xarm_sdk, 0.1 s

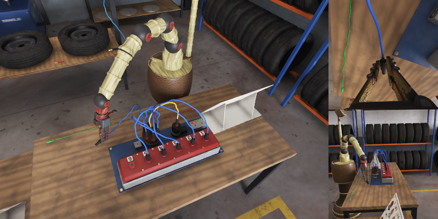R 384 -681 72, 9 -22 -97, 95 33 1, 20. Base. Camera 1117 -653 1059, -58 31 -75, 46 89 1
arm.set_servo_cartesian([384.0, -680.9, 71.6, 179.3, 13.9, 108.9])
arm.set_gripper_position(129)
base.move(0.0, 0.0, 0.0)

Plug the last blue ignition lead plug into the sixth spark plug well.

arm.set_servo_cartesian([394.4, -671.2, 96.4, 179.8, 3.7, 98.9])
arm.set_gripper_position(3)
base.move(0.0, 0.2, 0.0)
